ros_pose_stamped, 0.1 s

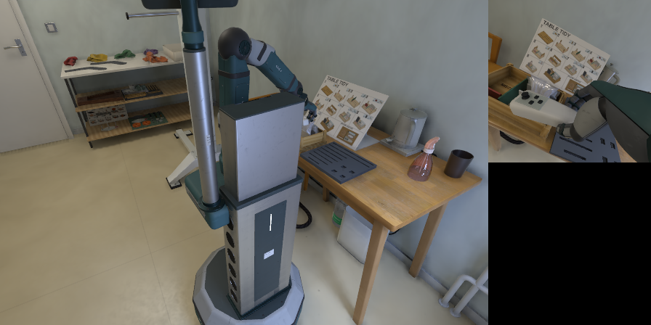R 164 -419 930, 26 -7 -96, -15 -99 3, 29, tips 15 25 124, 23 70 125, 6 68 124. Base. Camera -685 416 1475, 71 -42 -56, -52 -85 -2
pose: {position: {x: 0.1639, y: -0.4192, z: 0.9303}, orientation: {x: 0.988, y: -0.075, z: 0.135, w: 0.024}}
gripper: {position: 0.0291}
thumb: {thumb_x: 0.0148, thumb_y: 0.0250, thumb_z: 0.1241}
index: {index_x: 0.0229, index_y: 0.0697, index_z: 0.1251}
middle: {middle_x: 0.0062, middle_y: 0.0684, middle_z: 0.1245}
base: {forward: 0.0000, left: 0.0000, turn_left: 0.000}

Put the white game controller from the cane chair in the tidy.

pose: {position: {x: 0.1782, y: -0.4339, z: 0.9253}, orientation: {x: 0.989, y: -0.062, z: 0.135, w: 0.022}}
gripper: {position: 0.0144}
thumb: {thumb_x: 0.0181, thumb_y: 0.0547, thumb_z: 0.1137}
index: {index_x: 0.0216, index_y: 0.0528, index_z: 0.1203}
middle: {middle_x: 0.0058, middle_y: 0.0554, middle_z: 0.1196}
base: {forward: -0.0002, left: 0.0000, turn_left: -0.001}
